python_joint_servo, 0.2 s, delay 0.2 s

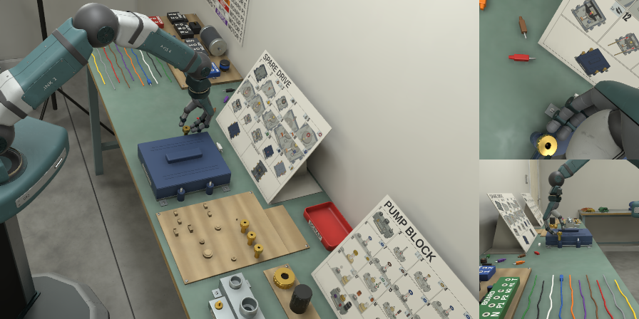R joints -56 48 81 44 21, 359 496 83, -44 -27 -86, 69 51 -51, 29, tips 15 25 125, 24 68 126, 7 69 125. Torso joints 677. Base. Camera 782 -706 1109, -15 73 -67, 94 30 12
arm.servo_j([-0.982, 0.839, 1.411, 0.776, 0.372])
arm.gripper.move(0.029)
arm.move_thumb(0.015, 0.025, 0.125)
arm.move_index(0.024, 0.068, 0.126)
arm.move_middle(0.007, 0.069, 0.125)
torso.move(0.677)
base.move(0.000, 0.000, 0.000)

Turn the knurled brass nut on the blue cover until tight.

arm.servo_j([-0.978, 0.910, 1.271, 0.962, 0.455])
arm.move_thumb(0.015, 0.024, 0.125)
arm.move_index(0.024, 0.067, 0.126)
arm.move_middle(0.007, 0.069, 0.126)
